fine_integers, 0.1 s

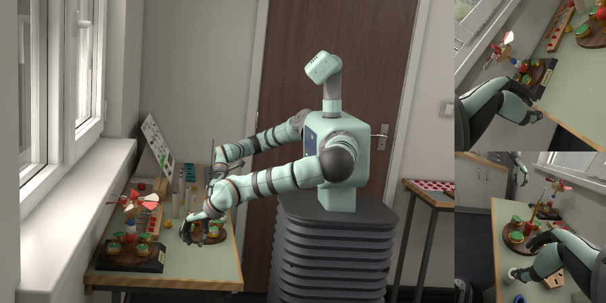R 400 -63 82, -30 28 -91, 69 72 0, 45, tips 13 11 105, 20 68 105, 6 68 106. L 499 376 114, 0 0 -100, -91 43 0, 19, tips 13 -24 105, 20 -55 105, 5 -55 105. Base. Camera 532 1634 689, -8 -97 -23, -99 6 9
39988,-6270,8159,-10183,-25401,-2188,4490,1312,1050,10471,1999,6765,10518,558,6835,10574,49855,37649,11363,-16813,26475,18,1877,1282,-2375,10477,1979,-5535,10536,546,-5490,10519,0,0,0

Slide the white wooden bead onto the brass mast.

38851,-6595,6238,-10230,-25303,-2161,4505,1316,992,10393,1997,6785,10519,554,6759,10568,49894,37653,11356,-16797,26499,25,1890,1298,-2367,10483,1980,-5546,10562,545,-5514,10548,-3,-9,2
